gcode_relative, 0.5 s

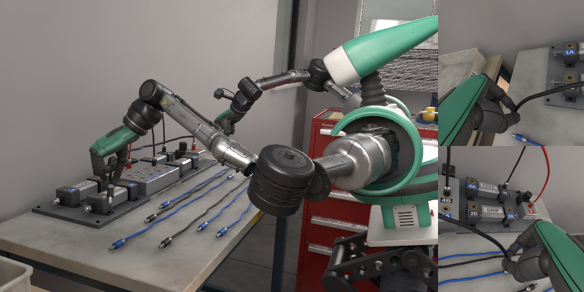R 570 -92 134, 3 11 -99, 82 -57 -4, 0, tips 16 39 124, 16 55 126, 7 45 63, -10 44 56, -22 42 51. L 620 422 140, 5 -11 -99, -80 -60 3, 0, tips 16 -39 125, 16 -57 126, 7 -44 68, -10 -41 60, -22 -40 55. Base. Camera 76 1103 413, 38 -90 -21, -92 -40 5

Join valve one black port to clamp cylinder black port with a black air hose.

T1 G91 G1 X71.5 Y72.5 Z14.5 A12.0 B-5.1 C-0.7 S0.0
T1 M100 (thumb) 1.3 11.9 -7.3
T1 M100 (index) 3.0 -12.0 -7.9
T2 G91 G1 X76.3 Y-54.6 Z11.9 A-11.4 B-6.0 C2.6 S0.0
T2 M100 (middle) 0.0 0.0 1.2
T2 M100 (ring) 0.2 0.2 1.3
